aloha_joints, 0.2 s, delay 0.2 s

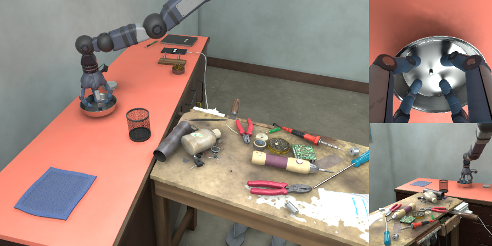R joints 54 47 40 1 -87 -103, 315 -434 25, 0 0 -100, 67 74 0, 50, tips 0 -33 147, 33 0 146, 0 33 146, -33 0 147. Torso joints 362. Base. Camera 1117 302 667, -74 -32 -59, -39 92 0
[0.941, 0.825, 0.691, 0.017, -1.519, -1.793, 0.33, 0.000, -0.033, 0.147, 0.033, 0.000, 0.146, 0.000, 0.033, 0.146, -0.033, 0.000, 0.147, 0.362, 0.000, 0.000, 0.000]

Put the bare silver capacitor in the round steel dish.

[0.941, 0.769, 0.934, -0.040, -1.681, -1.738, 0.33, 0.000, -0.033, 0.147, 0.033, 0.000, 0.146, 0.000, 0.033, 0.146, -0.033, 0.000, 0.147, 0.362, 0.000, 0.000, 0.000]
